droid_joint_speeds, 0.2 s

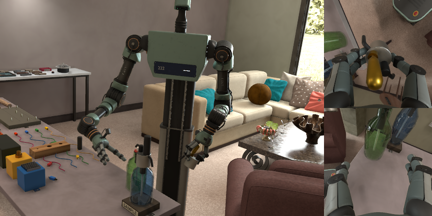R joints 3 17 76 80 -68 -19, 505 -176 104, 35 80 -48, 93 -23 29, 126, tips 0 -75 145, 12 74 146, -12 74 147. L joints -20 5 119 26 -83 -52, 363 168 106, 24 -37 -90, -51 74 -44, 46, tips 0 34 145, 12 -29 146, -12 -29 146. Torso joints 917. Base. Camera 1759 307 720, -94 -21 -26, -23 97 7

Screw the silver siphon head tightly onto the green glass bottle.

[-0.26, -0.21, -0.32, 0.71, 0.47, -0.24, 0.00, 0.000, 0.000, 0.000, 0.000, 0.000, 0.000, 0.000, 0.000, 0.000, 0.00, 0.00, 0.00, 0.00, 0.00, 0.00, 0.75, 0.000, 0.000, 0.000, 0.000, 0.000, 0.000, 0.000, 0.000, 0.000, 0.000, 0.000, 0.000, 0.00]
